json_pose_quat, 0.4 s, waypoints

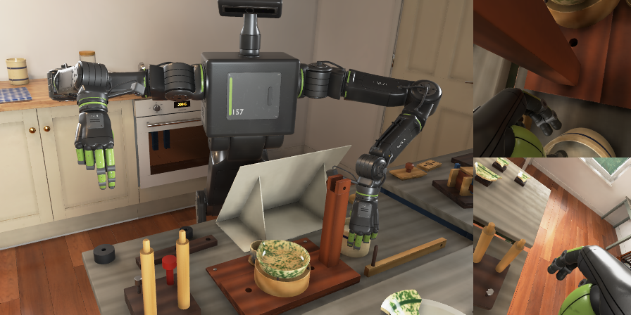R 412 -402 1099, -1 -1 -100, 99 13 -1, 72, tips 15 3 125, 24 90 126, 6 90 125, -10 40 66, -21 39 60. L 342 260 828, -38 19 -91, -81 41 43, 25, tips 15 -26 124, 23 -67 126, 6 -67 125, -10 -40 66, -21 -40 59. Base. Camera 1284 -286 1483, -91 18 -37, 19 98 3
{"right": {"position": [0.412, -0.402, 1.099], "rotation": [0.002, -0.661, -0.750, 0.007], "gripper": 0.072, "thumb": [0.015, 0.003, 0.125], "index": [0.024, 0.090, 0.126], "middle": [0.006, 0.090, 0.125], "ring": [-0.010, 0.040, 0.066], "little": [-0.021, 0.039, 0.060]}, "left": {"position": [0.342, 0.260, 0.828], "rotation": [0.114, 0.511, -0.832, -0.186], "gripper": 0.025, "thumb": [0.015, -0.026, 0.124], "index": [0.023, -0.067, 0.126], "middle": [0.006, -0.067, 0.125], "ring": [-0.010, -0.040, 0.066], "little": [-0.021, -0.040, 0.059]}, "base": [0.000, 0.000, 0.000]}

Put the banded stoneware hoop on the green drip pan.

{"right": {"thumb": [0.016, 0.003, 0.125], "index": [0.024, 0.091, 0.126], "ring": [-0.010, 0.040, 0.065], "little": [-0.021, 0.040, 0.059]}, "left": {"position": [0.342, 0.261, 0.828], "gripper": 0.016, "thumb": [0.015, -0.030, 0.124], "index": [0.023, -0.061, 0.125], "middle": [0.007, -0.062, 0.125]}}
